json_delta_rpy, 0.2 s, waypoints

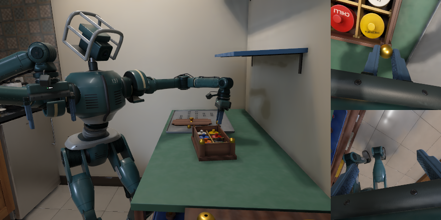R 372 -272 270, 0 0 -100, 0 -100 0, 110. L 360 537 100, -10 -14 -99, -81 59 0, 23. Base. Camera 1141 -403 443, -78 58 -22, 60 79 -5

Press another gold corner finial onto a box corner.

{"right": {"position": {"x": -0.1, "y": 0.0, "z": 0.0}}, "left": {"position": {"x": 0.0, "y": -0.2, "z": -7.3}, "rotation": {"roll": 0.3, "pitch": 0.1, "yaw": -0.4}, "grip": 0.00}, "base": {"forward": -0.3, "left": 0.3, "turn_left": 0.0}}
